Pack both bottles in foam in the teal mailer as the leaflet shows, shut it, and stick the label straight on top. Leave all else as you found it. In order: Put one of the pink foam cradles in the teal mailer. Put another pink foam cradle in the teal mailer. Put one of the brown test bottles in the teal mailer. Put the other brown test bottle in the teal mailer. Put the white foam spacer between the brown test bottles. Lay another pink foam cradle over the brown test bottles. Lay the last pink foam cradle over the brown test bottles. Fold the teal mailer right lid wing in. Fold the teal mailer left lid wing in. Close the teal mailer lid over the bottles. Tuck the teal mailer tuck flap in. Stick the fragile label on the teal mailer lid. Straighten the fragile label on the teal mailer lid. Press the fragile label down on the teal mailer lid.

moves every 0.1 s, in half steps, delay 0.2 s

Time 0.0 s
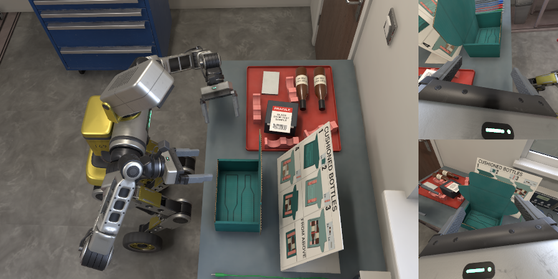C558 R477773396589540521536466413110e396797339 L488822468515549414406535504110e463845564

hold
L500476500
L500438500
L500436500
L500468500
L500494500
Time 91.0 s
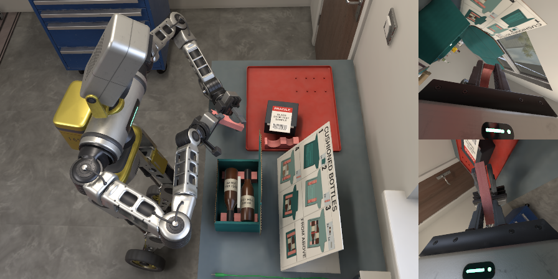C558 R487805458543556571449580468021e457774347 L505816455547493412551420533049e444791560

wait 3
Le486518498
Le478528496
Le476528496
Le478526494
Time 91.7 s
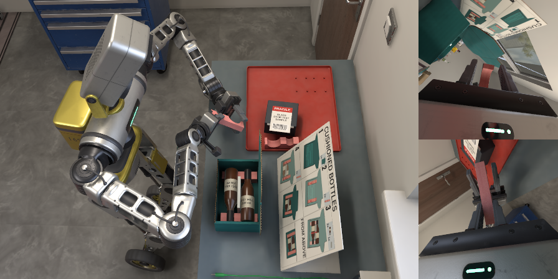C558 R487805458543556571449580468021e457774347 L505816455547493412551420533048e441794559

Le478526494
Le480524494
hold
hold
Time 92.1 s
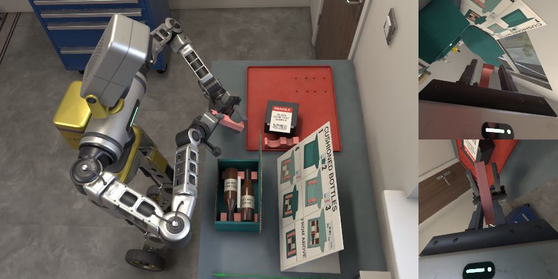C558 R487805458543556571449580468021e457774347 L505816455547493412551420533048e437799558

R500502496498498498500 L498500504
R502510470486496492500 L488502520
R503520440474494488500e484462468 L479504540e484456524
R503526426466494485500e477454464 L473504550e490434530
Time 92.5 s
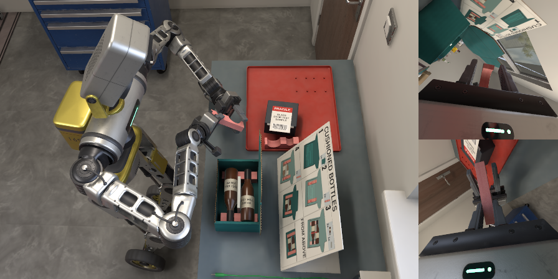C558 R487806455544558569452580464021e456772346 L504816457547493412551420533048e435798559

R503526424464494485500e478458468 L475502546e500430526
R503526424464494485500e476464470 L484502528e504454514
R505526424464492485500e476466472 L494500510e504482504
R505526424464492487500e476470474
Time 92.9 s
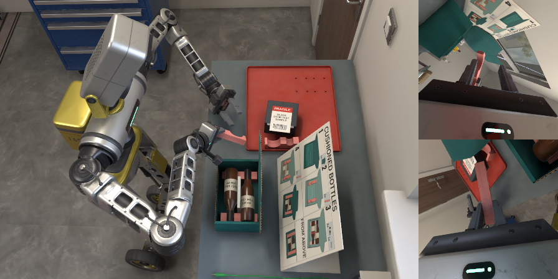C558 R488811441547567557461574445021e451764338 L500817466547494412551420533048e435786564

R505526424464492487500e476474476
R505524424464492489500e476474478
R505524424464492491500e478476482
R503524424464490493500e476480480
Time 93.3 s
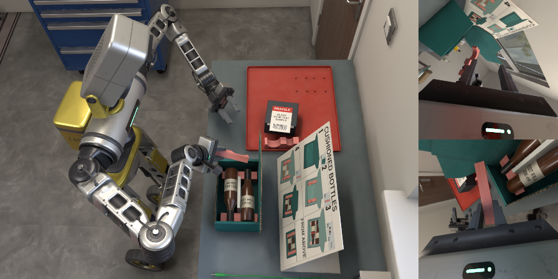C558 R489817423553576539474558423021e445758333 L499816466547493412551420533048e435785564

R503524422462490493500e478482484
R503524422462490493500e480482488
R503524424462490495500e482484488
R503522424464490497500e482486490
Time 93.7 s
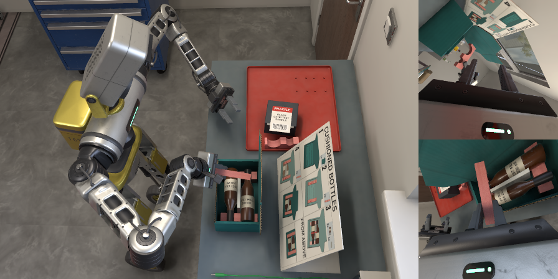C558 R490821408555580523482539410021e440754329 L499816466547493412551420533048e435785564

R503522424464490497500
R505522424462490497500
R503520428464490497500
R501512454478494496500
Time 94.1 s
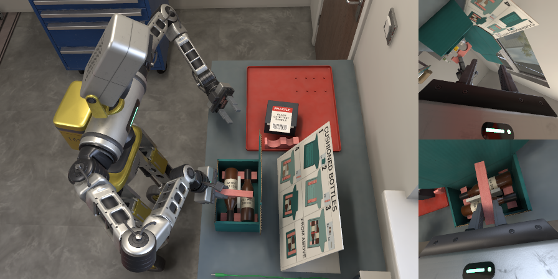C558 R490826392556582506490513401021e436752326 L499816466547493412551420533048e435785564

R500504484492498498500
hold
hold
hold
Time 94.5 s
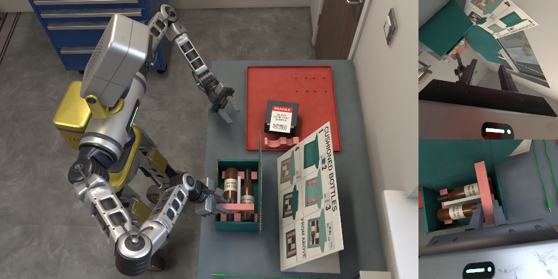C558 R491828384558582497495500400021e435752325 L499816466547493412551420533048e435785564

hold
R510518500500500502500e512502508
R520536500500500504500
R518546500e518534508
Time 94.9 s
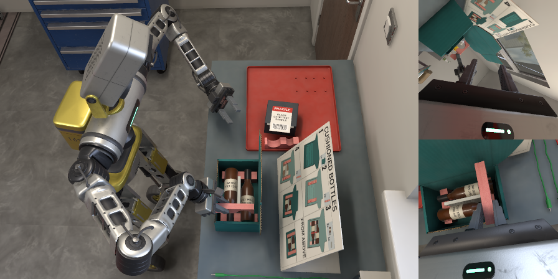C558 R492831384557582497495500400021e436752326 L499816466547493412551420533048e435785564

R508546500e506548496
R502536500 L500500500
R500524500
R500520500
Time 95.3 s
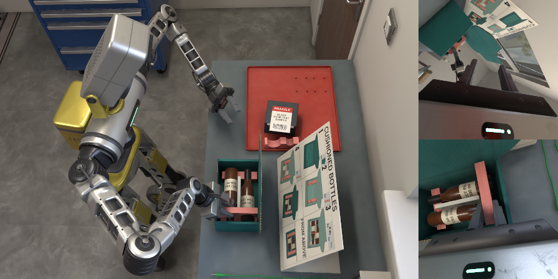C558 R494839384556583497494500400021e439760327 L500816466547493412551420533048e435785564

R500518500
R500512500
R500504500502500500513
hold
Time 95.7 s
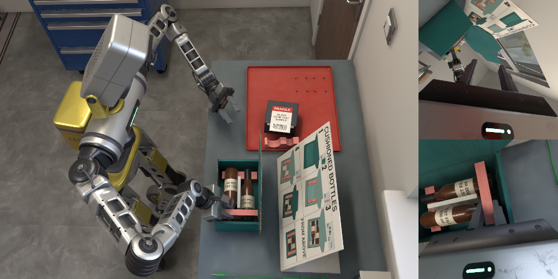C558 R494842384556583497494500400026e439762327 L500817466547493412551420533048e435785564

hold
hold
Le504496500
Le512488500
Le518482500
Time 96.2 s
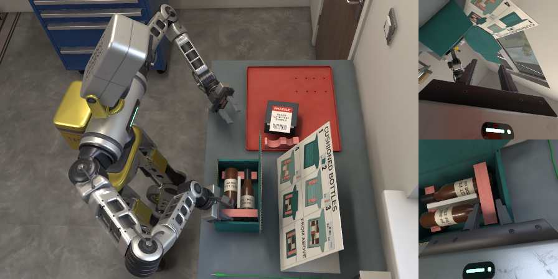C558 R494842384556583497495501400034e439763327 L500817466547493412551420533048e435785564

Le518482500
Le518484498
Le516486498
Le514484500
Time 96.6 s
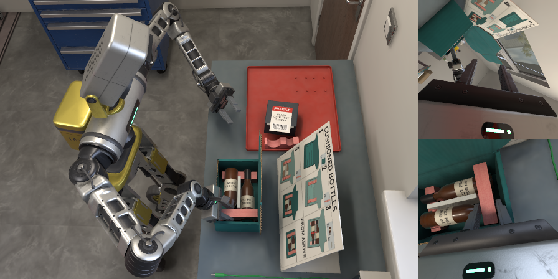C558 R494842384556583497494500400034e439763327 L500817466547493412551420533048e439781564

hold
Le510488500
hold
Le514490496
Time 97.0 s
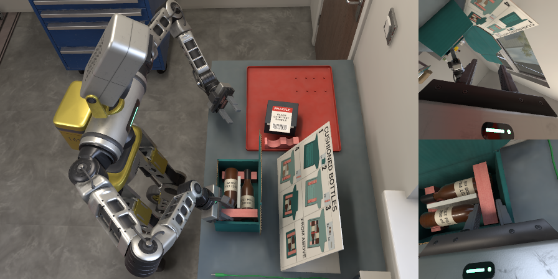C558 R494842384556583497494500400034e439763327 L500817466547493412551420533048e441779564

hold
Le512492496
L498502500500500500500
Le508494498
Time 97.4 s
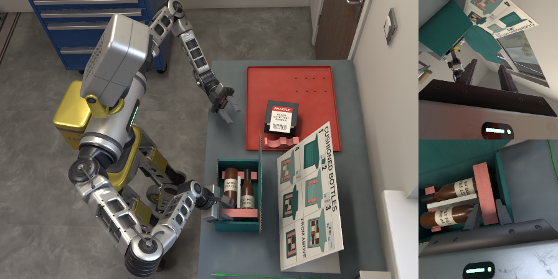C558 R494842384556583497494500400034e439763327 L499817466547493412551420533048e443777564

hold
Le508490500
hold
Le514490496
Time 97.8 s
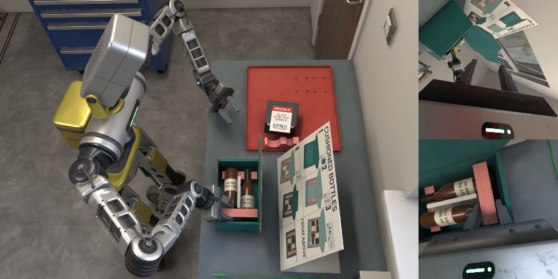C558 R494842384556583497494500400034e439763327 L499817466547493412550420533048e445776563

hold
Le514490496
hold
Le512492496
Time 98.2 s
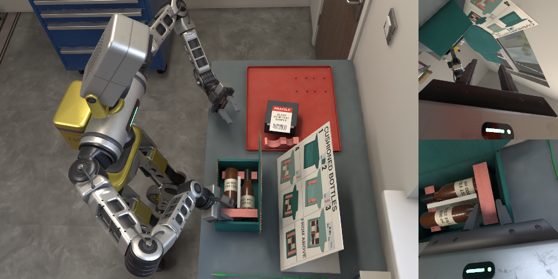C558 R494842384556583497494500400034e439762327 L500817466547493412550420533048e447774563

Le514488496
hold
hold
hold
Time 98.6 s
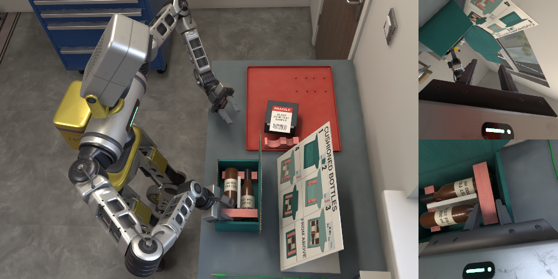C558 R494842384556583497494500400034e439762327 L500816466547493412550420533048e449772562

L518508496512498510500
L536516489522498522500
L542518487528498526500
L540520487528498526500
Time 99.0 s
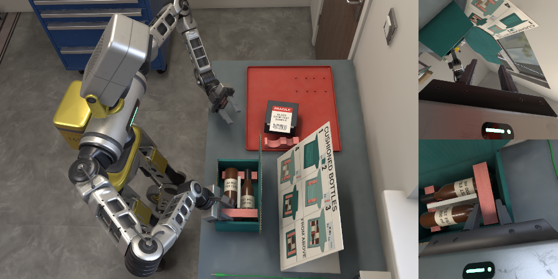C558 R494842384556583497494500400034e439762327 L503818465548503412556422527048e449771562

L540520487528496526500
L540520489528496526500
L540518489528496526500
L540518489528498526500e548470473
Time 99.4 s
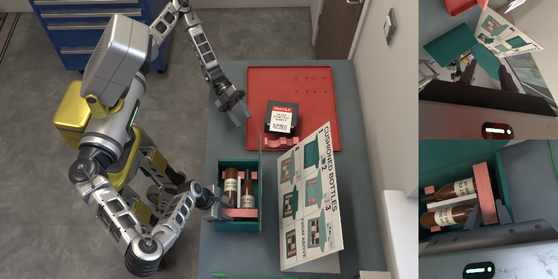C558 R494842384556583497494500400034e439762327 L511822463546527416568428514048e453769560

Re498500500 L540518491528498524500e559448461
L544516495530494524500e559440455
L540518495530494526500e551456457
L540516497530494524540e543480459
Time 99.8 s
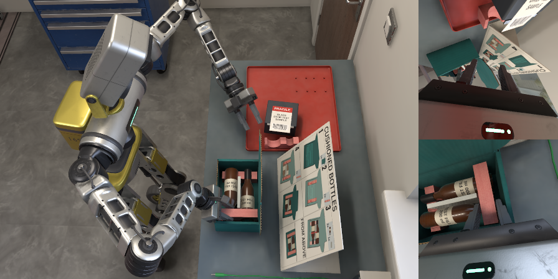C558 R494842384556583497494500400034e439763327 L519826461541552425580440502048e464760553

L538514495528494524540e541494459
L540514495530494524529e541500457
L540512497530492522500e545494447
L540512497530492522500
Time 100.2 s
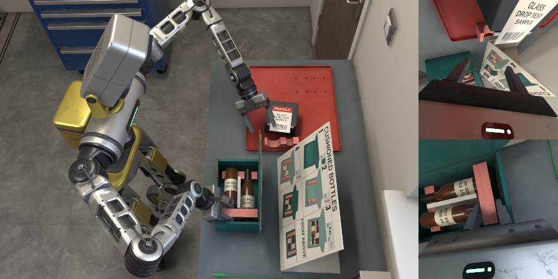C558 R494842384556583497494500400034e439763327 L528829460532573440590456495090e473757544

L538512497530492522500
L538512497530492522500
L540510499530492520500
L540510497530492520500
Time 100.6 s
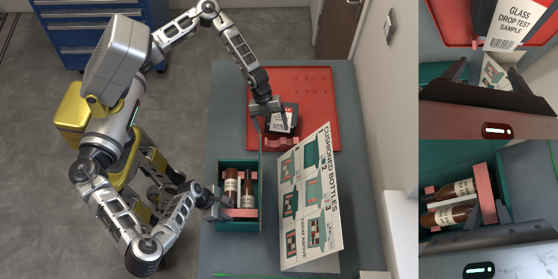C558 R494842384556583497494500400034e439763327 L536832459522589460596473492092e483754530

L538508497532490518500
L538508497532490518500
L540508499532490518500
L536508499530492518500
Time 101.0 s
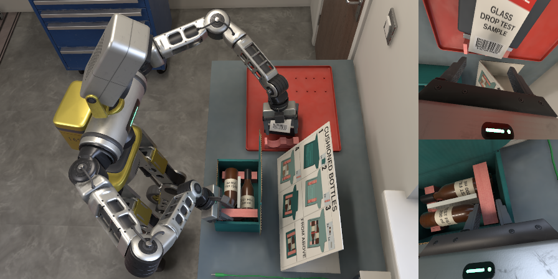C558 R494842384556583497494500400034e439763327 L544834459510598483599489494092e490755512

L522504500518494510500
L508500500506498502500
hold
hold
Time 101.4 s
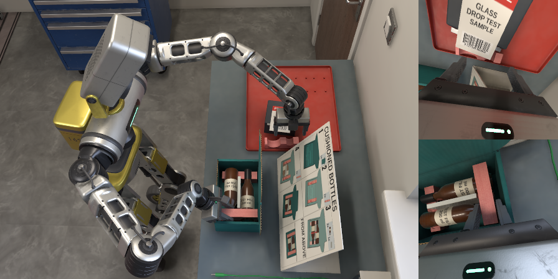C558 R494842384556583497494500400034e439763327 L550835458500600500600500498092e493759497

hold
hold
L502528502
L502554502
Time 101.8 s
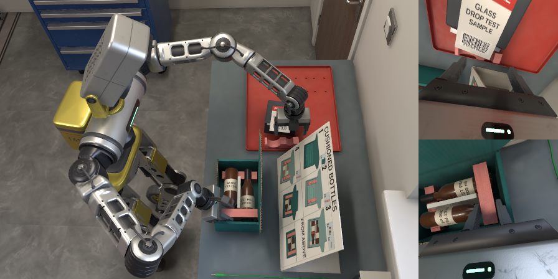C558 R494842384556583497494500400034e439763327 L550835458500600500600500498092e493759498

L500564500
L500554500
L500542500
L500530500
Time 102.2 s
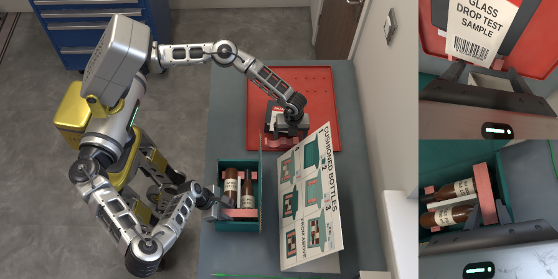C558 R494842384556583497494500400034e439763327 L550846459500600500600500497092e493766495

L500516498
L500506500500498500469
L500502500
L500504500
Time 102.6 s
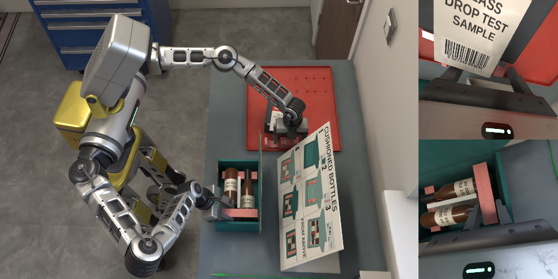C558 R494842384556583497494500400034e439763327 L550851459500600500600500498074e493769494

hold
hold
hold
hold
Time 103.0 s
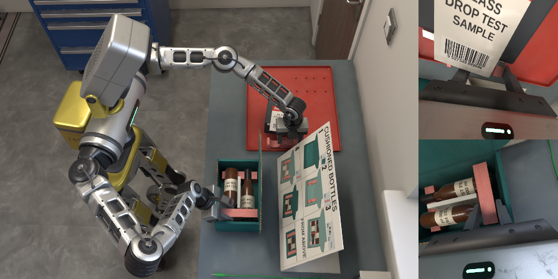C558 R494842384556583497494500400034e439763327 L550850459500600500600500498064e493769494

hold
R500470500 L492478494
R500442502502500500500e486462492 L484450486
R500434514514502498500e480464490 L484430484
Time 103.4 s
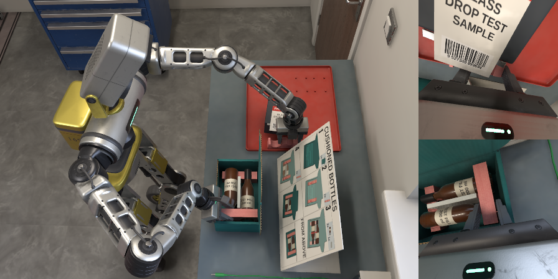C558 R494840384556583497494500400034e438762326 L550849458499600500600501498062e493768495

R500446526526504496500e474482484 L482432486
R498466530534504495500e468502478 L476432490494498500500
R498480532536504495500e470514478 L468432498486496500500
R499488534536504495500e474520480 L460444517476494500500
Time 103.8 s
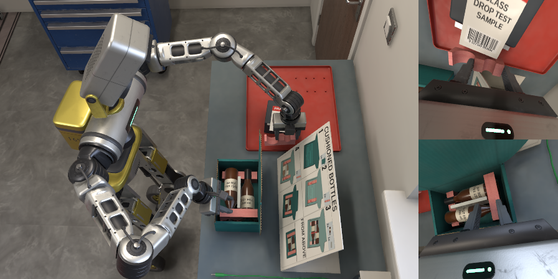C558 R494829389558581509493517402034e433757323 L545835455500600498600500499062e493757500

R499488534536504495500e476526484 L454462529468492500500
R499488534538504495500e476526486 L453472535464490499500
R499488534538502495500 L453474535464488499500
R499488534538502497500 L452472533464488501500
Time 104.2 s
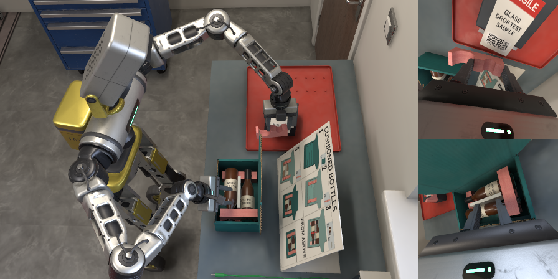C558 R493826396561574529490543410034e428762320 L536825460502597478600499505062e486750522

R496488532538502499500 L452474531464490501500
R496486532538500501500 L452476525464490501500
R496486532536500501517 L452478517464490501500
R498486532536500503500 L454478505462490501500
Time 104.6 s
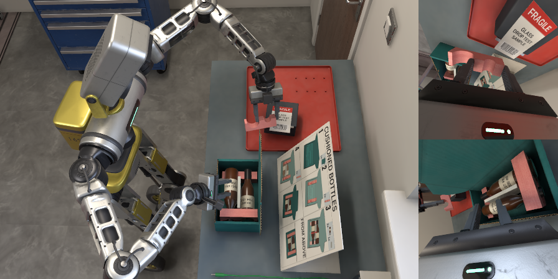C558 R493823403562563547490566426034e423768318 L526819467506588453599500514062e474754543

R496488532538498503500 L454482495462492503500
R496486532538496505500 L452484485464492503500
R496486532536496505500 L452486477464492503500
R496486532536496505500e492536502 L452488467462494505500
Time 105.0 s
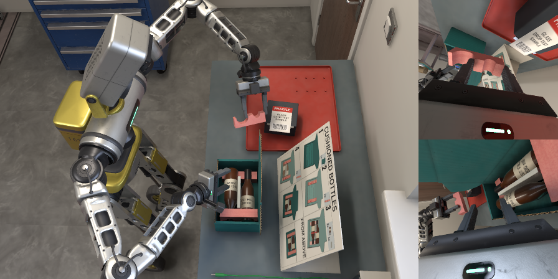C558 R492821410560549563488583446051e421774317 L516815466510572431598506520062e462760555

R496486532536496507500e492538502 L451490457462494505500
R496484530536494509500 L451492449462494505500
R494484530536492509500 L451492447462494505500
R494486530534492509500 L453492447462494505500
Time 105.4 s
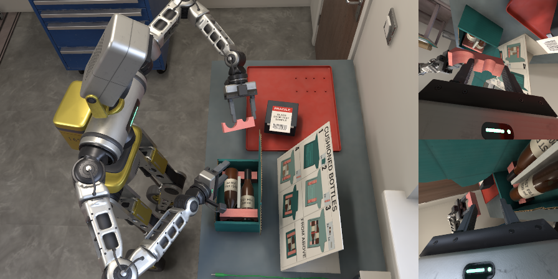C558 R491817417555534576484594470051e420780318 L505813457512551415597514522062e456765559

R494486530534492509500 L453490449464494505500
R496486526532492510500 L455492453466496505500
R496488524528492510500 L459492457468496504500e498548496
R494488524528490510500 L472494468476496502500e498542494
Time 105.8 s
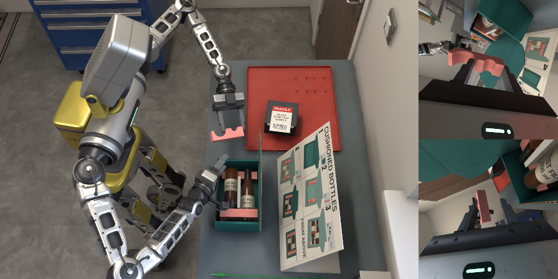C558 R490814423547515587478597495051e424782320 L495811445514525404595524520062e456773559

R494486526532490510500 L486498484e498522498
R496488522526492508500
R498494510
hold
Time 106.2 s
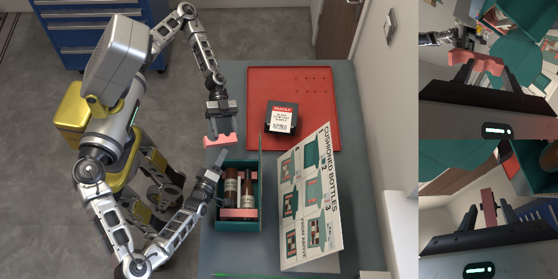C558 R489811428542501591472595511051e429784323 L492810442516518403594526520062e455778558

R500498500500500500500
R500500500
R506500510502498500500
R514502528502494498500
R521502538502494498500
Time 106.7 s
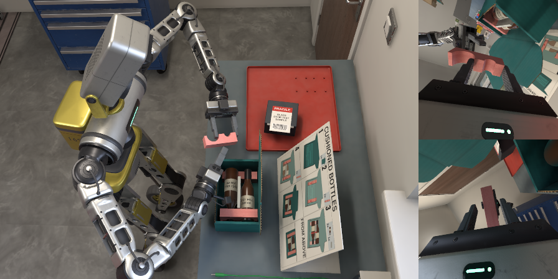C558 R490811429541500591471595513051e430784323 L492810442516517403594526520062e455778558

R519500536502496500500
R514500530
R510500526
R508500520
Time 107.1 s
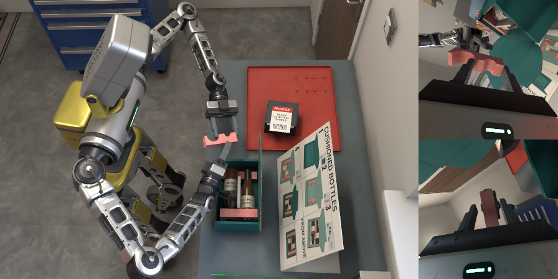C558 R493811436537498593471595513051e437786329 L492810442516517403594526520062e455778558

R504500512
R502500506500500500468
R502500504
hold
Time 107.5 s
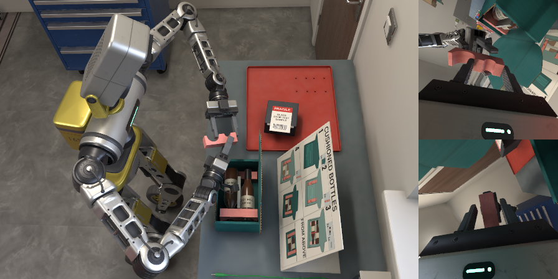C558 R494811439538498593471595513033e439787331 L492810442516517403594526520062e455778558

hold
hold
hold
R500500500500500500495 L498500500500500500525
hold
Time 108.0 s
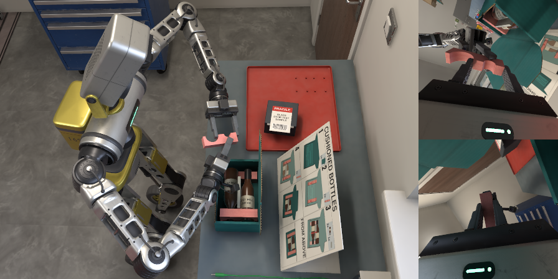C558 R495811439537498593472595513023e439787331 L492810442516517403594527520065e455778558

hold
hold
hold
hold
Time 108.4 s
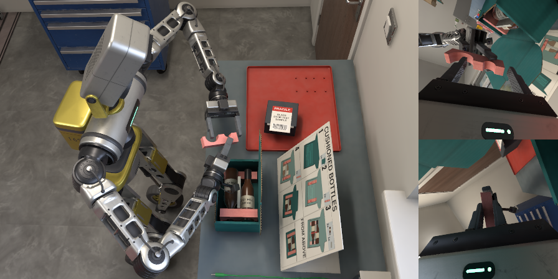C558 R495811439537498593472595513021e439787331 L492810442516517403594526520090e455778558

R504506498486504494500 L496494530
R510512494472508490500 L493488556500500498500
R510514492466512489500 L495482554506504486500
R512514492466512489500 L500478532512506474500
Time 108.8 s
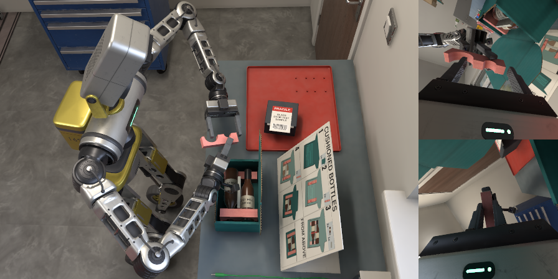C558 R495812439539504592474596507020e438787330 L491810446516518403594526520090e450775561

R512516490466512488500 L508478506514508466500
R510514490466510489500e486528502 L510480492513508464500
R510514490466510489500e496516504 L512480484513508464500
R512512490466508489500e504506506 L512480484513506466500
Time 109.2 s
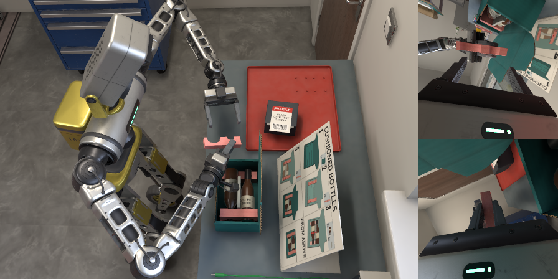C558 R498815437548523585482597484020e434793330 L492805451515522404598505517090e448771563

R512512490466508491500e510502508 L514482484513506466500
R512514488464508491500 L514482484513508466500
R510514488464506493500 L514482484515508466500
R510512488464504493500 L514480484515508464500
